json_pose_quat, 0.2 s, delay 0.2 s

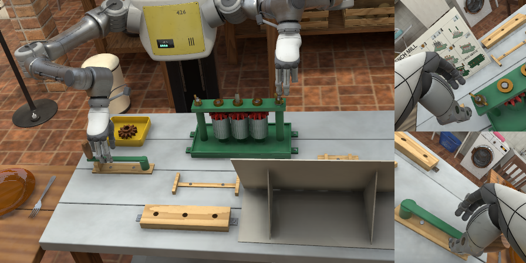R 692 -148 78, 0 1 -100, 100 -5 0, 46, tips 14 20 134, 26 82 135, 7 82 135, -11 44 71. L 593 400 230, 0 0 -100, -100 6 0, 46, tips 14 -20 134, 26 -82 136, 7 -82 135, -11 -43 72. Camera 1725 368 1006, -76 -17 -63, -10 99 -14
{"right": {"position": [0.692, -0.148, 0.078], "rotation": [0.001, -0.725, -0.689, -0.004], "gripper": 0.046, "thumb": [0.014, 0.020, 0.134], "index": [0.026, 0.082, 0.135], "middle": [0.007, 0.082, 0.135], "ring": [-0.011, 0.044, 0.071]}, "left": {"position": [0.593, 0.400, 0.230], "rotation": [0.002, 0.685, -0.729, 0.001], "gripper": 0.046, "thumb": [0.014, -0.020, 0.134], "index": [0.026, -0.082, 0.136], "middle": [0.007, -0.082, 0.135], "ring": [-0.011, -0.043, 0.072]}}

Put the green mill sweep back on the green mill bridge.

{"right": {"position": [0.691, -0.146, 0.067], "rotation": [-0.003, -0.725, -0.689, 0.000], "gripper": 0.036, "thumb": [0.015, 0.026, 0.134], "index": [0.026, 0.076, 0.135], "middle": [0.007, 0.075, 0.135], "ring": [-0.011, 0.044, 0.070]}, "left": {"thumb": [0.013, -0.020, 0.134], "index": [0.026, -0.082, 0.135]}}
